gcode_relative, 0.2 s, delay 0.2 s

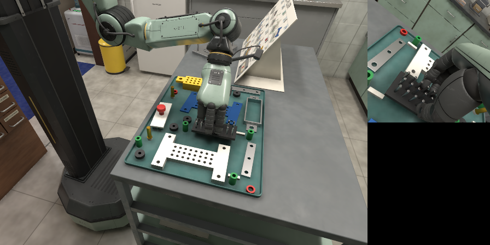R 633 -127 934, -1 0 -100, 7 -100 0, 26, tips 20 32 148, 30 78 150, 8 78 150, -13 48 73. Camera 703 -604 1370, -24 70 -68, 94 34 1

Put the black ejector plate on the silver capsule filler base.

G91 G1 X-10.1 Y39.7 Z8.8 A0.0 B-0.2 C4.5 S11.6
M100 (ring) 0.0 0.2 -1.5
